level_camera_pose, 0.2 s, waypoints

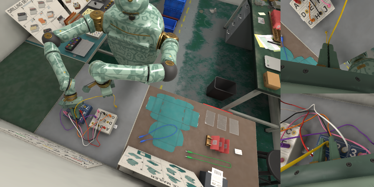R -347 799 234, 9 76 -64, -99 -1 -16, 10. L -137 643 318, 0 100 0, -33 0 95, 2. Base. Camera 875, 5 89 45, 100 -6 0
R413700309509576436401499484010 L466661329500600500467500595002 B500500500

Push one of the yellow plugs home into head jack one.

R413703309510577437401499484000 L466661329500600500467500594000
